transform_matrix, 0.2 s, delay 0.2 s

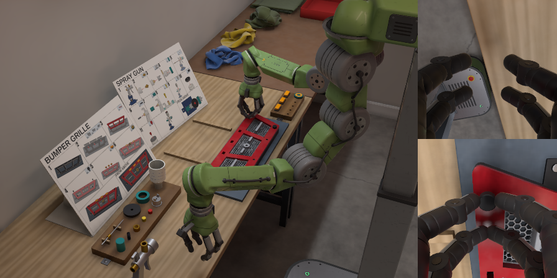R 509 -314 63, 0 0 -100, -100 1 0, 12, tips 19 -14 146, 18 15 146, -18 6 146, -18 -6 146. L 346 481 117, 0 0 -100, 96 -27 0, 29, tips 18 23 146, 18 -23 146, -18 -23 146, -18 23 146. Base. Camera -100 1379 1209, 35 -74 -58, -91 -42 0
right matrix: -0.007 -1.000 -0.002 0.509 -1.000 0.007 0.002 -0.314 -0.002 0.002 -1.000 0.063; gripper: 0.012; thumb: 0.019 -0.014 0.146; index: 0.018 0.015 0.146; middle: -0.018 0.006 0.146; ring: -0.018 -0.006 0.146
left matrix: 0.266 0.964 0.000 0.346 0.964 -0.266 0.000 0.481 0.000 0.000 -1.000 0.117; gripper: 0.029; thumb: 0.018 0.023 0.146; index: 0.018 -0.023 0.146; middle: -0.018 -0.023 0.146; ring: -0.018 0.023 0.146
base: 0.000 0.000 0.000

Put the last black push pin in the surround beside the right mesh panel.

right matrix: -0.007 -1.000 -0.003 0.508 -1.000 0.007 0.005 -0.313 -0.005 0.003 -1.000 0.061; gripper: 0.014; thumb: 0.019 -0.015 0.146; index: 0.018 0.016 0.146; middle: -0.018 0.007 0.146; ring: -0.018 -0.007 0.146
left gripper: 0.030; index: 0.018 -0.024 0.146; middle: -0.018 -0.024 0.147; ring: -0.018 0.024 0.147
